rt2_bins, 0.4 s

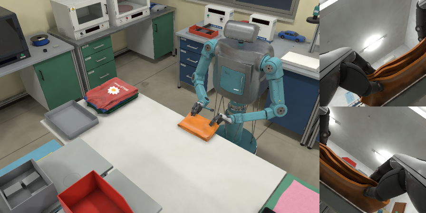R 523 -45 46, 91 23 -33, 33 6 94, 4, tips 15 35 125, 20 55 126, 4 54 126. L 525 106 47, 91 -26 -33, -32 6 -94, 5, tips 17 -32 125, 21 -51 126, 9 -53 127. Base. Camera 1669 825 1204, -55 -58 -60, -70 71 -4

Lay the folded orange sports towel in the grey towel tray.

0 139 126 158 129 156 128 255 128 128 128 128 128 128 128 128 128 140 127 159 129 155 128 255 128 128 128 128 128 128 128 128 128 128 128 128
